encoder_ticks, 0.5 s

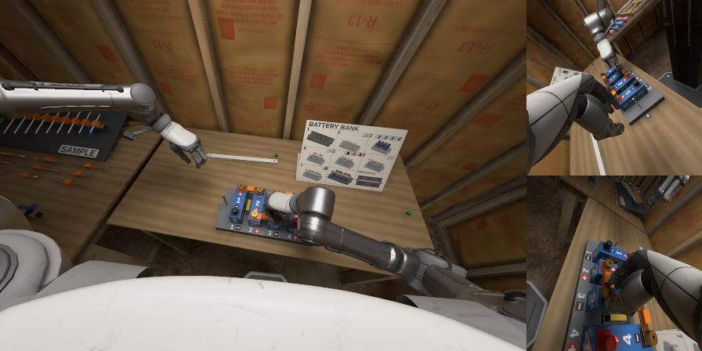R joints 18 33 -63 135 21 -74 17, 379 -16 139, 1 -1 -100, 45 89 -1, 26, tips 15 29 134, 26 72 135, 7 72 135, -11 45 67. L joints 73 81 -86 114 128 -52 -73, 506 299 263, 0 0 -100, 20 98 0, 28, tips 15 -28 134, 26 -72 135, 7 -73 135, -11 -44 71. Torso joints 923. Base. Head 5 55. Camera 127 7 761, 57 5 -82, 9 -100 0
2258,2424,1335,3587,2285,1202,2246,26,15,29,134,26,72,135,7,72,135,-11,45,67,2876,2970,1072,3347,3502,1457,1221,28,15,-28,134,26,-72,135,7,-73,135,-11,-44,71,923,0,0,2048,2109,2675

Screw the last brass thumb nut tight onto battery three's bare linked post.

2568,2501,1248,3469,2943,1311,1577,28,15,28,134,25,72,135,7,73,135,-11,44,71,2875,2972,1072,3348,3502,1458,1220,28,15,-28,134,26,-72,135,6,-73,135,-11,-44,70,924,0,0,2048,2110,2675
